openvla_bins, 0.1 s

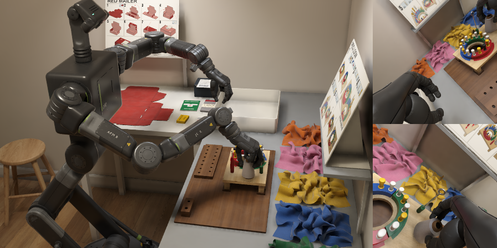R 232 146 1690, 5 88 47, 97 7 -22, 30, tips 15 24 124, 23 69 125, 6 69 125, -10 42 56, -22 42 51. L 150 -108 1995, 5 89 46, -92 -14 37, 20, tips 15 -29 124, 24 -64 125, 6 -65 125, -10 -40 66, -21 -39 60. Base. Camera 1039, -5 -89 -46

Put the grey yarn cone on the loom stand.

128 129 128 128 128 128 42 128 128 128 128 128 128 128 128 128 128 128 128 128 128 128 128 128 128 128 128 128 53 128 128 128 128 128 128 128 128 128 128 128 128 128 128 128 128 128 128
